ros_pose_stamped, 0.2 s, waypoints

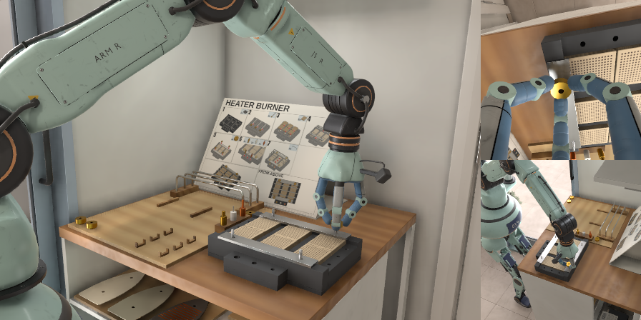R 551 -222 75, -2 1 -100, -78 62 2, 19, tips 0 -17 145, 15 9 146, -16 9 145. Base. Camera -246 -577 405, 77 59 -24, 61 -79 2
pose: {position: {x: 0.5506, y: -0.2224, z: 0.0752}, orientation: {x: 0.435, y: -0.900, z: -0.009, w: 0.004}}
gripper: {position: 0.0194}
thumb: {thumb_x: 0.0000, thumb_y: -0.0174, thumb_z: 0.1453}
index: {index_x: 0.0153, index_y: 0.0089, index_z: 0.1458}
middle: {middle_x: -0.0156, middle_y: 0.0090, middle_z: 0.1454}
base: {forward: 0.0000, left: 0.0000, turn_left: 0.000}

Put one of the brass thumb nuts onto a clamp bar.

pose: {position: {x: 0.5506, y: -0.2224, z: 0.0682}, orientation: {x: 0.419, y: -0.908, z: -0.009, w: 0.004}}
gripper: {position: 0.0050}
thumb: {thumb_x: 0.0000, thumb_y: -0.0112, thumb_z: 0.1422}
index: {index_x: 0.0066, index_y: 0.0037, index_z: 0.1413}
middle: {middle_x: -0.0065, middle_y: 0.0041, middle_z: 0.1407}
base: {forward: 0.0001, left: 0.0002, turn_left: 0.000}
